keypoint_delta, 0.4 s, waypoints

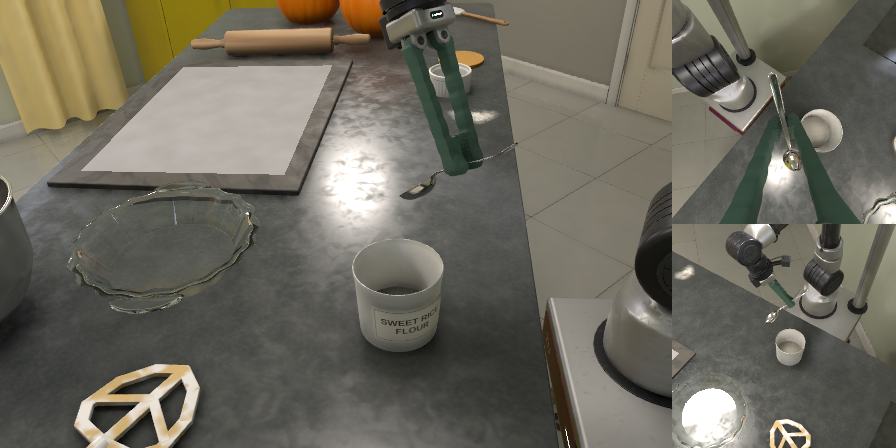R 114 317 571, 26 86 -43, -77 -8 -63, 7. Camera 520, -4 57 82, 100 7 0

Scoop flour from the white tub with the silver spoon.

R470508462510464449517467464
